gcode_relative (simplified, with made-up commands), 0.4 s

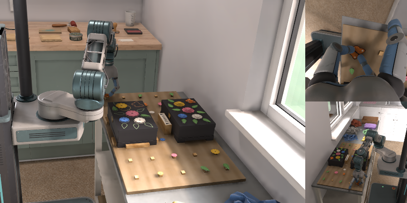R 328 349 51, 0 1 -100, 82 -57 -1, 19, tips 0 -19 156, 109 0 149, 0 19 155, -110 0 149. Base. Camera 45 -1431 837, 26 87 -42, 96 -26 7

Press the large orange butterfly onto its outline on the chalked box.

G91 G1 X18.5 Y-46.0 Z62.3 A-0.1 B0.1 C14.5 S16.8
M100 (index) -1.0 0.0 1.1
M100 (middle) 0.0 1.2 0.8
M100 (ring) 1.1 0.0 0.7
